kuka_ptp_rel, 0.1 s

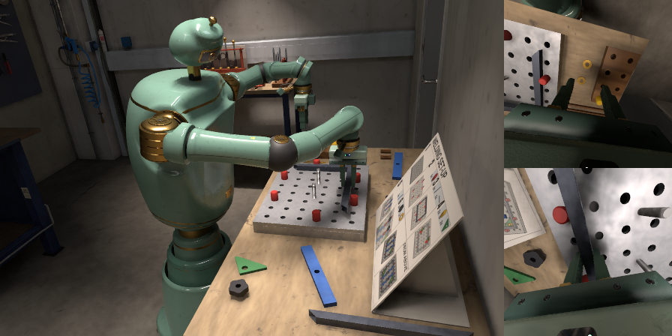R joints 90 -4 -82 61 -141 112 118, 547 54 75, 1 0 -100, -100 1 -1, 20. L joints 81 84 -60 133 138 -123 -89, 359 355 171, 0 0 -100, 1 100 0, 50. Torso joints 259. Base. Camera 625 -1079 674, -30 86 -42, 95 28 -10

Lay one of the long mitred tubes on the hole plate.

R: PTP_REL {A1 -0.31, A2 -0.17, A3 -0.07, A4 -0.41, A5 -0.07, A6 -0.38, A7 -0.03}
R: GRIP(10.0)
